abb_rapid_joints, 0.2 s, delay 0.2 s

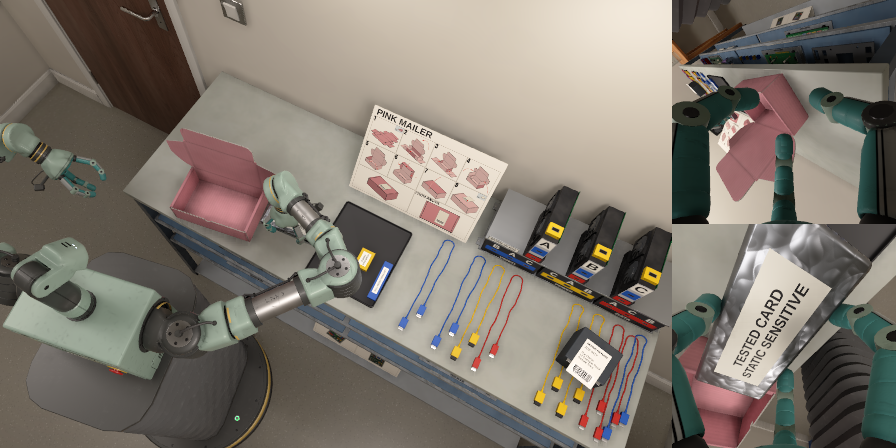R joints 99 55 -102 112 -119 101 32, 455 -291 123, 0 -1 -100, -99 13 0, 93, tips 0 -64 146, 42 27 147, -42 26 147. L joints 50 76 -48 106 -83 92 82, 393 304 158, -4 -71 -70, 4 70 -71, 50, tips 0 33 147, 28 -16 146, -28 -16 146. Torso joints 396. Base. Camera -84 -607 1492, 39 13 -91, 30 -95 0
T_ROB_R: MoveAbsJ [99.0,55.4,-102.4,111.8,-118.7,100.8,32.0], vmax, fine, tool0;
T_ROB_R: g_MoveTo 92.8;
T_ROB_R: Set_thumb [0.0,-64.3,146.0];
T_ROB_R: Set_index [42.0,26.5,147.0];
T_ROB_R: Set_middle [-41.7,26.1,146.7];
T_ROB_L: MoveAbsJ [49.9,76.4,-48.1,106.0,-82.9,92.1,82.2], vmax, fine, tool0;
T_ROB_L: g_MoveTo 49.7;
T_ROB_L: Set_thumb [0.0,33.3,146.5];
T_ROB_L: Set_index [28.3,-16.3,146.2];
T_ROB_L: Set_middle [-28.3,-16.2,146.2];
Set_torso [396.1];
Set_base [0.0,0.0,0.0];

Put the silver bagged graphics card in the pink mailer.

T_ROB_R: MoveAbsJ [96.3,35.6,-98.5,111.4,-118.2,100.9,48.5], vmax, fine, tool0;
T_ROB_R: g_MoveTo 77.4;
T_ROB_R: Set_thumb [0.0,-48.3,146.4];
T_ROB_R: Set_index [33.4,19.1,146.2];
T_ROB_R: Set_middle [-31.6,18.0,145.7];
T_ROB_L: MoveAbsJ [49.8,76.6,-48.1,106.2,-82.7,92.0,82.2], vmax, fine, tool0;
T_ROB_L: g_MoveTo 50.3;
T_ROB_L: Set_thumb [0.0,33.3,146.7];
T_ROB_L: Set_index [28.5,-16.6,146.3];
T_ROB_L: Set_middle [-28.5,-16.5,146.3];
